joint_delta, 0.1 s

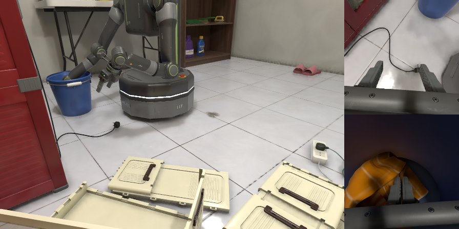R joints 29 12 28 28 -69 -147, 473 -279 33, -16 23 -96, 72 69 4, 3. L joints 3 11 114 41 -94 -49, 443 172 290, 27 -52 -81, -88 -47 0, 70. Torso joints 196. Camera 820 1244 634, -55 -72 -42, -79 61 -1

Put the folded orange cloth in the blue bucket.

R500499501500499501527
